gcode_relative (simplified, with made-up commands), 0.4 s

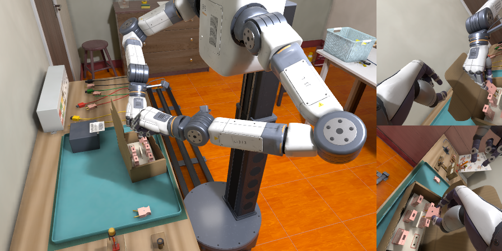R 411 23 144, 19 1 -98, 15 99 3, 7, tips 16 32 124, 16 63 125, 7 45 63, -10 43 56, -22 42 51. L 426 165 266, 43 -48 -77, -54 55 -64, 8, tips 15 -30 124, 16 -63 126, 6 -44 74, -10 -40 66, -22 -39 60. Base. Camera 540 865 792, -29 -75 -59, -94 35 1

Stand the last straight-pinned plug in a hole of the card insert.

T1 G91 G1 X13.1 Y-33.7 Z-12.0 A-0.3 B-5.7 C3.3 S0.0
T2 G91 G1 X24.9 Y-31.2 Z15.1 A-6.8 B10.6 C9.4 S9.6
